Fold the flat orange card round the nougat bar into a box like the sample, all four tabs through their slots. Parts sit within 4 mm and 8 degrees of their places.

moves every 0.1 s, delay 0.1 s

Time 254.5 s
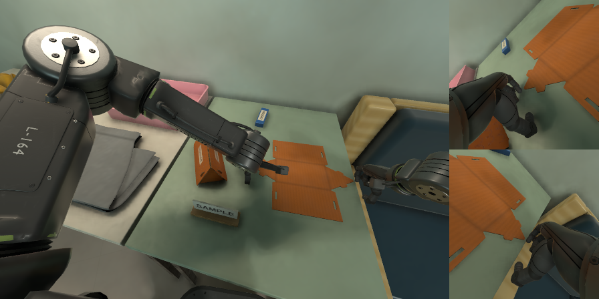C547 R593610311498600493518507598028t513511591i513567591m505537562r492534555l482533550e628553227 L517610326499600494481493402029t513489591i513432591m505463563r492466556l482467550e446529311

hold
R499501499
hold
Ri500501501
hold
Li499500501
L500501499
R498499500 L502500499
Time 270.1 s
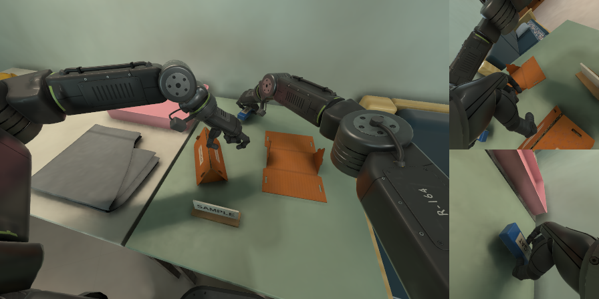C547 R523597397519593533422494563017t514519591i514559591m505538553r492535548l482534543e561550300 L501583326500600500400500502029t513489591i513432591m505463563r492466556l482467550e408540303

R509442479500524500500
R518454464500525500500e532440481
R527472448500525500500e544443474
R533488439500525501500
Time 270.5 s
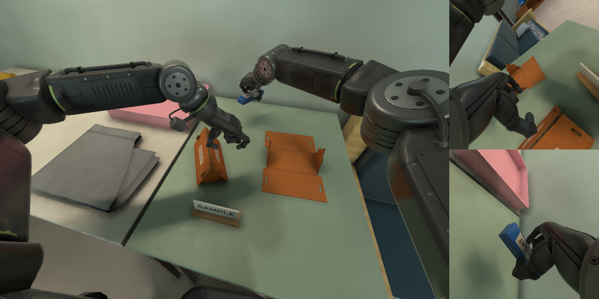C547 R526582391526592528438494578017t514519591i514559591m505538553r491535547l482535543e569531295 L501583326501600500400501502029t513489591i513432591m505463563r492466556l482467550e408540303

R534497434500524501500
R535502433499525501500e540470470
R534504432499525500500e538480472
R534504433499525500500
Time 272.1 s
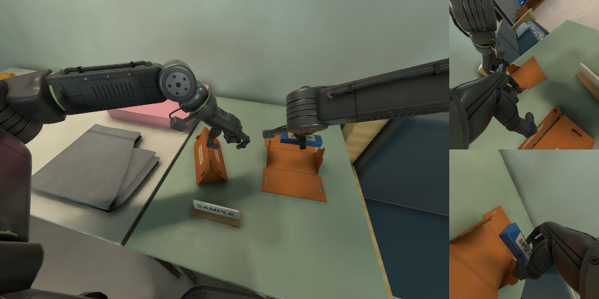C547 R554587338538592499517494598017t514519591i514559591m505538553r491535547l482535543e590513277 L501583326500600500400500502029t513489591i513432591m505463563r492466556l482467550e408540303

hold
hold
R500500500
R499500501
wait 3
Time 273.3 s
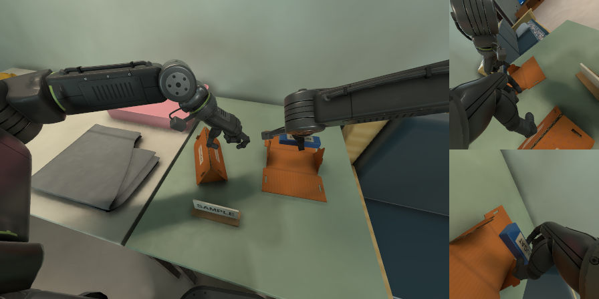C547 R553591339538592499517494598017t514519591i514559591m505538553r491535547l482535543e589515279 L501583326500600500400500502029t513489591i513432591m505463563r492466556l482467550e408540303

R499535500
R499537500e494519516
R500534499e494517514
R500529499
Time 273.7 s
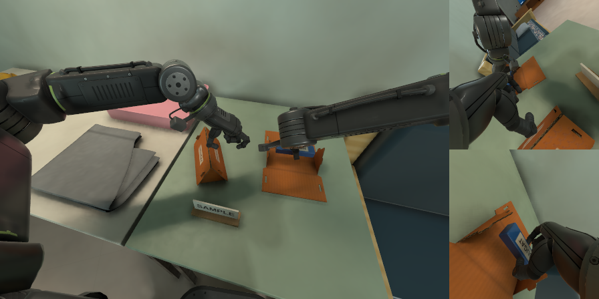C547 R553602339538592499517494598017t514519591i514559591m505538553r491535547l482535543e588520283 L501583326500600500400500502029t513489591i513432591m505463563r492466556l482467550e408540303

R500522498
R500516498t499507498i501493498
R500509499t500502499i501498499
Rt500499500i500501500
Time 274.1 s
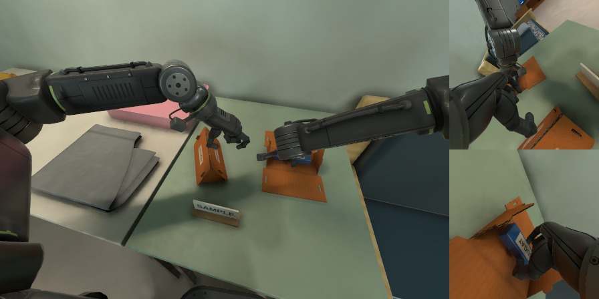C547 R553607339538592499517494598017t513519591i514559591m505538553r491535547l482535543e587524285 L501583326500600500400500502029t513489591i513432591m505463563r492466556l482467550e408540303

Rt501498500
R500500499t500497500i499502500
Rt500497500i500502500
Rt499495500i499506500m500500502r500500501l500499501
Rt499495500i499506500m500499505r500498503
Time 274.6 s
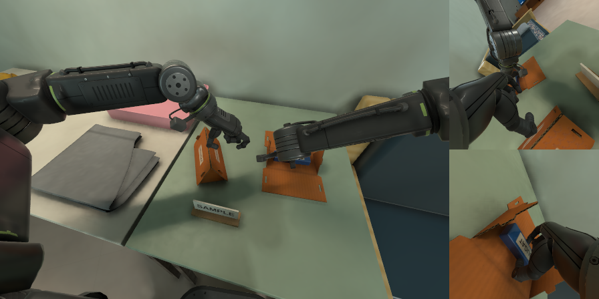C547 R553608339538592499517494598021t514516591i514562592m505538553r491535547l482535543e587524286 L501583326500600500400500502029t513489591i513432591m505463563r492466556l482467550e408540303

Rm500498506r500499505l500498504
Rm500499506r500499503
Rm500500505r500500502l501499505
Rr500500502
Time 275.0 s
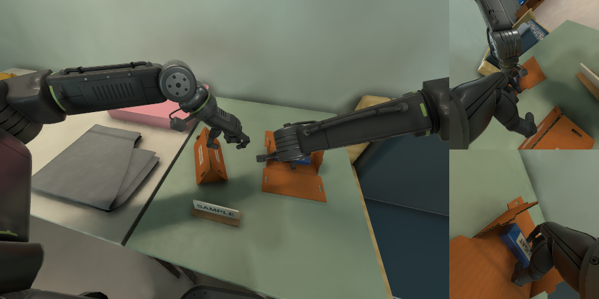C547 R553608339538592499517494598028t513511591i513567592m505536559r491534551l481533546e587524286 L501583326500600500400500502029t513489591i513432591m505463563r492466556l482467550e408540303

Rm500500502l501500503
Rm500500501
Rr500500502
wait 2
R500492500r500500501
R501485501 L501500499
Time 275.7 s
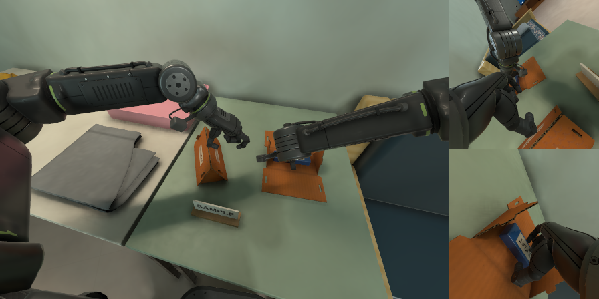C547 R553607339538592499517494598028t513511591i513568592m505536562r491534555l482533550e587524286 L501583326500600500400500502029t513489591i513432591m505463563r492466556l482467550e408540303

R503479508499498503500 L505500497
R506478516498495505500 L510501494
R509482528497491508500e520506490 L518503489
R512488537497489510500e527521492 L526505485
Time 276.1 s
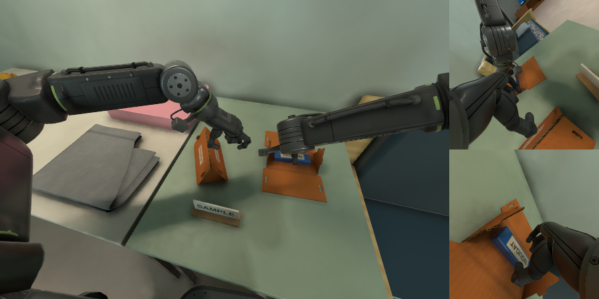C547 R554601343535594499513496599028t513511591i513568592m505536562r491534555l482533550e591522283 L504584325500600500400500502029t513489591i513432591m505463563r492466556l482467550e410540304

R515494544496487512500e526531496 L536508480
R517497548496487513500 L545510476
R518500548496487513500 L553514474
R516504545497487513500 L557518476e553496518
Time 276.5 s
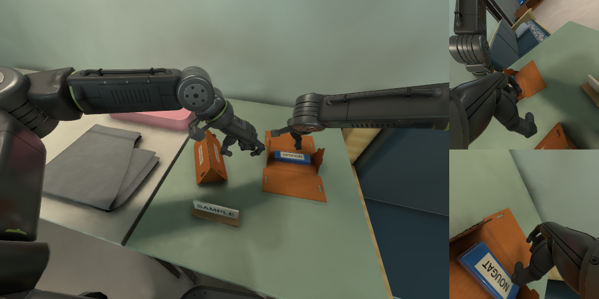C547 R557600355524597498501502600028t513511591i513568592m505536562r491534555l482533550e597530282 L513586319500600500400500502029t513489591i513432591m505463563r492466556l482467550e419538308

R513511535497486513500 L557525483e557502517
R509517526497486514500 L555531491e557508515
R506520515496486514500 L548534499
R504519508497487513500 L540534505
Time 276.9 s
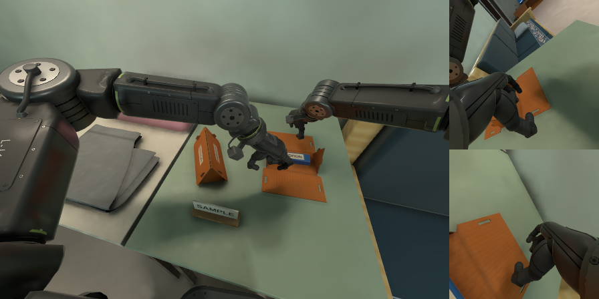C547 R561604366511599495487506599028t513511591i513568592m505536562r491534555l482533550e598538283 L531594315500600500400500502029t513489591i513432591m505463563r492466556l482467550e436540313

R502513503498491509500 L530530508
R501507500 L522524508
L513515506
R499500499500499501500
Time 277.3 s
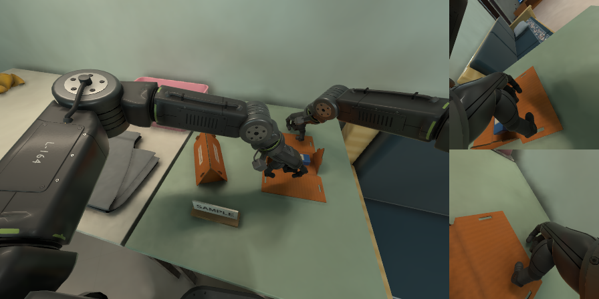C547 R561608367502600493477507597028t513511591i513568592m505536562r491534555l482533550e600543283 L540603317500600500400500502029t513489591i513432591m505463563r492466556l482467550e445545314

R499500499 L502503501
hold
hold
hold
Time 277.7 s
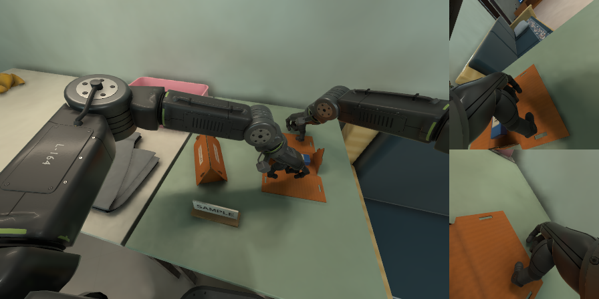C547 R561609367502600493476507597028t513511591i513568592m505536562r491534555l482533550e600543283 L542604318500600500400500502029t513489591i513432591m505463563r492466556l482467550e445546315

hold
hold
R498499499 L498499499
R498498499
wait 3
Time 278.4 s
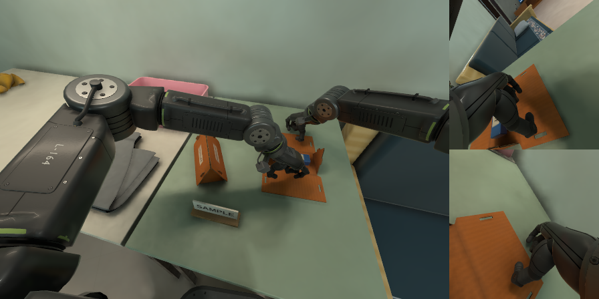C547 R561608367502600493476507597028t513511591i513568592m505536562r491534555l482533550e600543283 L541604318500600500400500502029t513489591i513432591m505463563r492466556l482467550e445546315

hold
R499501497 L499507499
R498503495 L499515499
R498504495 L499519499
R498504495 L500518499
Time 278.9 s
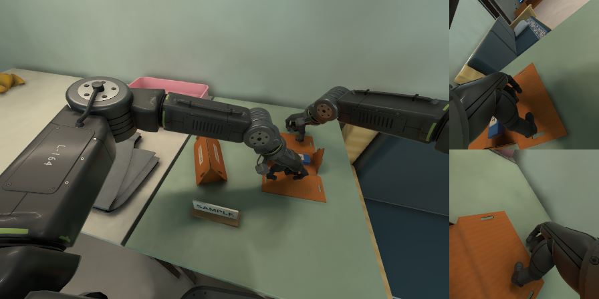C547 R561609366502600493476507597028t513511591i513568592m505536562r491534555l482533550e600543283 L541608318500600500400500502029t513489591i513432591m505463563r492466556l482467550e445548315

R498503494 L500514499
R498501492 L500510500
R498500492 L499507501e502501500
R499499494 L499507502e502501500
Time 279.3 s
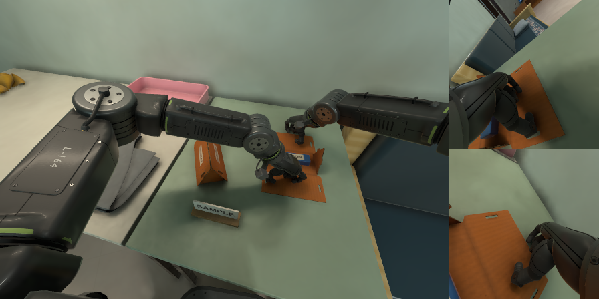C546 R560610365502600494476506597028t513511591i513569592m505536562r491534555l482533550e601543283 L542610318500600500400500502028t513489590i513432591m505463563r492466556l482467550e446549315

Le501501500
R499499497
Ri501496499 Lt499500500i500500501
Ri501495499
Ri501494499 Lt498500500
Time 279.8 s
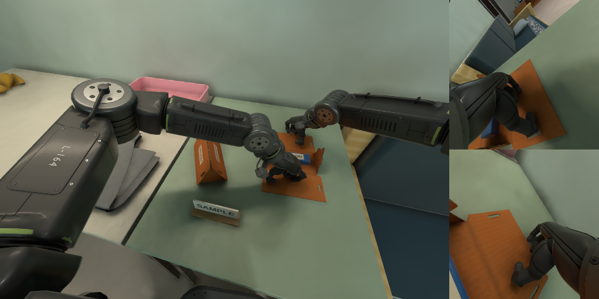C546 R560609364502600494476507597030t513511591i512572592m505536562r491534555l482533550e602543282 L542610318500600500400500502028t514489590i513432591m505463563r492466556l482467550e447548315

Ri501493499
Ri501492498
R499498498i501491498 Lt497500500
R499497498
R499493497i501490498
R498490497i502489498
R498486496i502489497
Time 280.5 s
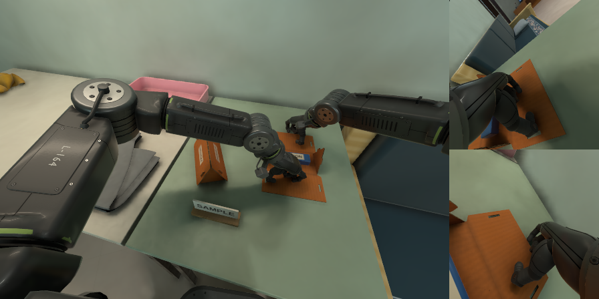C547 R560608364502600494476507597030t513511591i512571592m505536562r491534555l482533550e602542282 L542610318500600500400500502028t514489590i513432591m505463563r492466556l482467550e447548315

R498482494i502488497 Lt496500500
R497479491e503487494
R497477488i502487497 Li499499502
R496476485
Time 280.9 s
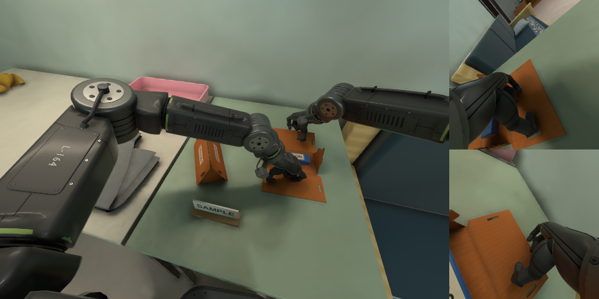C547 R560603363502600494477506597030t513511591i512571592m505536562r491534555l482533550e603539280 L542610318500600500400500502028t514489590i513433591m505463563r492466556l482467550e447548315

R496477482i502486497
R495478478
R494479474i502485497 Lt496500501
R494483471i502486497
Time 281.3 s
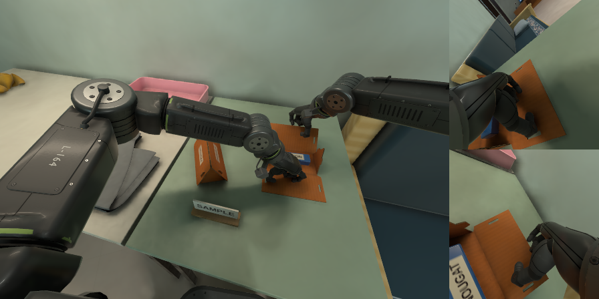C546 R559595359501600495477505597029t513511591i513569590m505536562r491534555l482533550e606534276 L542610318500600500400500502028t513489590i513433591m505463563r492466556l482467550e447548315

R494486469
R495491468i501492501e511491483 L500507501
R495495468i500498503e510492484
R495498470i499502504 Lt497501500
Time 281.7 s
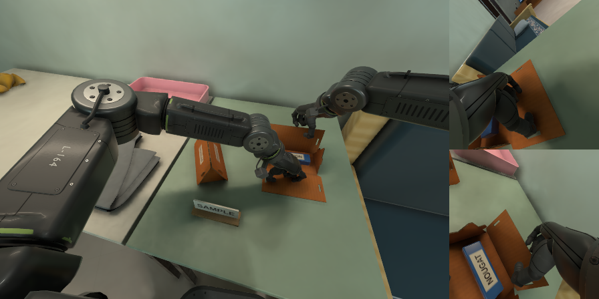C546 R557589349502600495476506597022t513511591i515556588m505536562r491534555l482533550e609532271 L542610319501600501400501502028t512489591i513433591m505463563r492466556l482467550e447548316

R495502472i499505504
R495506475i498506504 Li499498501
R496508478i498508504 Lt498501500
R496509481i498509504
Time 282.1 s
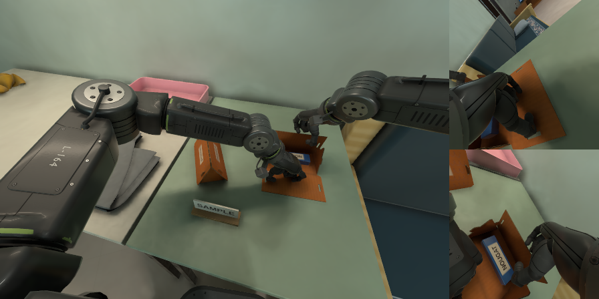C546 R555589341501600495476506597023t513511591i514559589m505536562r491534555l482533550e612531267 L542610319501600501400501502028t512489590i513433591m505463563r492466556l482467550e447548316

R497510483i498511504 Lt499501500
R497510486i498512504 Li499497502
R498510488i498513504
R498509490i498514504
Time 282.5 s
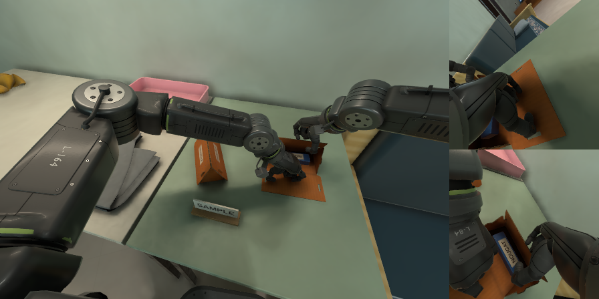C546 R555591337501600495476505597025t513511591i514561590m505536562r491534555l482533550e614532265 L542610319500600501400500502028t512489590i513433591m505463563r492466556l482467550e447548316

R498507491i498515503 L499506501t500501501i499496502
R498500492i498515503 L499500499
R498492494i498514503 L498495498
R498490496i498512503 L499494498
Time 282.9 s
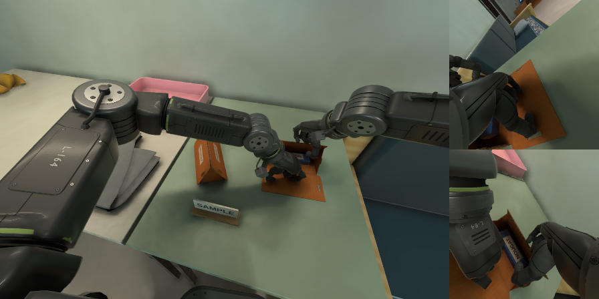C546 R554591333501600495476505597029t513511591i513569592m505536562r491534555l482533550e614532263 L542610319500600500400500502029t512489591i513433592m505463563r492466556l482467550e446548316

Li499496501
Ri500504500 Lt501499499
Ri501493499 Li500502498
Ri501490498
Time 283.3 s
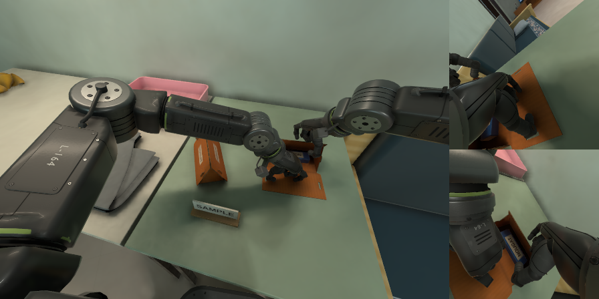C547 R554589332502600494476507597033t513511591i512578593m505536562r491534555l482533550e614531262 L541608318500600500400500502030t512489591i512429593m505463563r492466556l482467550e446547315

Li500503499
Li500502500
Ri500498500 Li500501500
R500498499i500499500 L499499499500496500500
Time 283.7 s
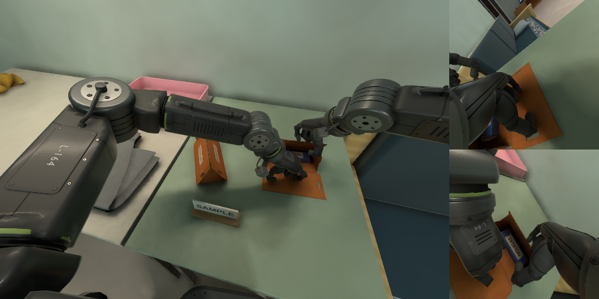C547 R554589332502600493476507597028t513511591i513568592m505536562r491534555l482533550e614531262 L541608318500600500400500502028t513489590i513432592m505463563r492466556l482467550e446547315

R501497500 L499497498501488499500
R503496500501498501500e502499496 L500496497501481499500
R506497500503494504500e507504490 L502495496502477498500
R509499500505490507500 L503496495502475498500
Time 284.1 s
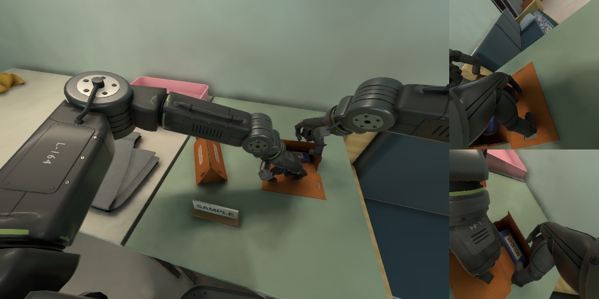C547 R555588332500600495473505596028t513511591i513568592m505536562r491534555l482533550e615531261 L542607317501600501401501484028t513489590i513432591m505463563r492466556l482467550e446543314

R511500500505487509500 L505496494502474497500
R513501501506485510500 L506497493502473497500
R514502502506484510500 L508498493502473497500
R516502502506484510500 L508499492502473497500
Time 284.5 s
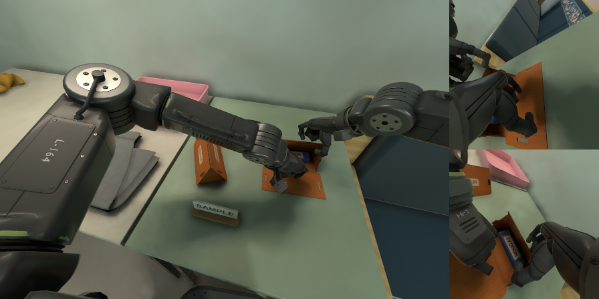C547 R558588333491600499460497592028t513511591i513568592m505536562r491534555l482533550e620536255 L543607316502600504408504460028t513489590i513432591m505463563r492466556l482467550e449542314

R517502502506485510500 L509499492502473497500
R518502502506485510500 L509499491502473497500
R517502502507485510500 L509499492502473497500
R516502502507485510500 L509499492502474497500
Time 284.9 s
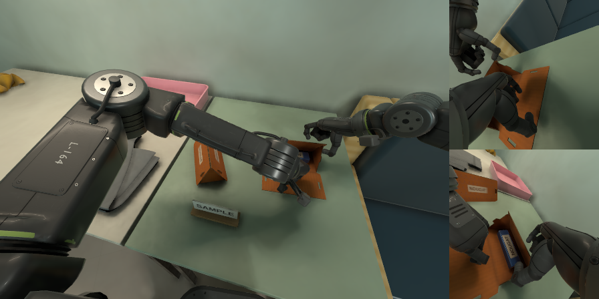C547 R563589334481598503446487583028t513511591i513568592m505536562r491534555l482533550e623542250 L546607314504600506424507436028t513489590i513432591m505463563r492466556l482467550e455544314

R515502502507485510500 L508499492502474498500e532501495
R513503502506485510500 L507500492502474498500e534496493
R511504502506485510500 L506500493502473498500e533502493
R509506501506485510500 L505500494503473498500e532500492
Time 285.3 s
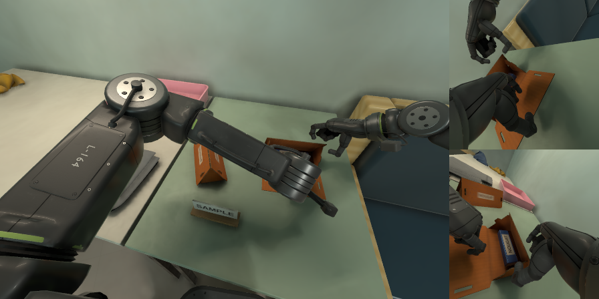C547 R567590335468595505435474571028t513511591i513568592m505536562r491534555l482533550e624548249 L549607312504599510447510416028t513489590i513432591m505463563r492466556l482467550e464545313

R506506501507485510500 L504501495502474498500e534487488
R504506500507485510500 L503501496502474498500e539473482
R502505499507485510500 L502502497502474498500e540463477
R501503499506487509500 L501501498502477498500e535468478
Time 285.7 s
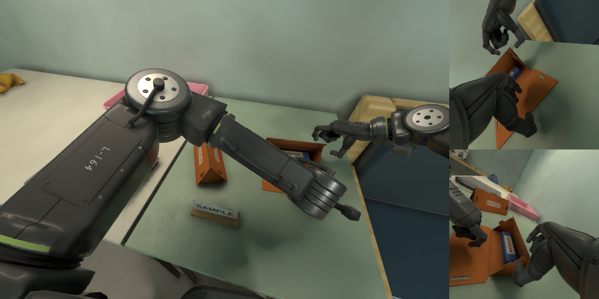C547 R569592335458590505428463558028t513511591i513568592m505536562r491534555l482533550e624553250 L550607311503599512473513405028t513489590i513432591m505463563r492466556l482467550e475539308

hold
hold
L498499499501497500500
hold
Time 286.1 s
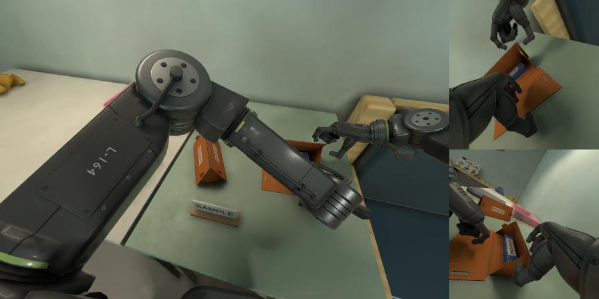C547 R569592335454588505426458553028t513511591i513568592m505536562r491534555l482533550e623555251 L550608311503599514482514403028t513489590i513432591m505463563r492466556l482467550e480534305

hold
hold
R498506499 L499503502
R498512499 L498506504
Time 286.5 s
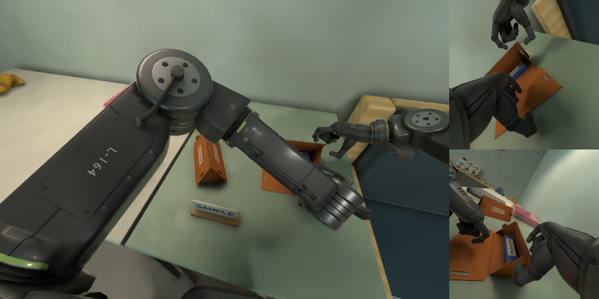C547 R569593335454588505426458553028t513511591i513568592m505536562r491534555l482533550e623555251 L550608311502599514483514403028t513489590i513432591m505463563r492466556l482467550e481534305

R498514499e499510501 L498506506
R499511499 L499504507e496508504
L500501508e496508504
L500500507
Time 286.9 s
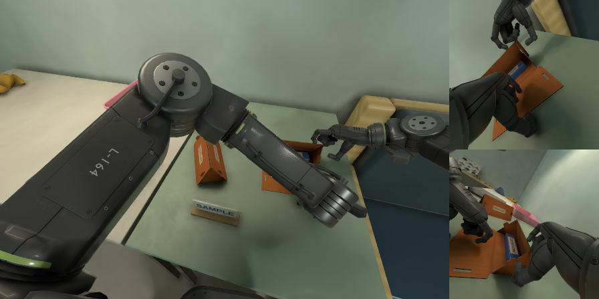C546 R569595335453588506426457552029t513511591i513569590m505537562r491534555l482533550e624557252 L550609313502599514483514403028t513489590i513432591m505463563r492466556l482467550e480536306

L500500505
Ri499497503m500500501
hold
Ri499497504
Ri499496504
hold
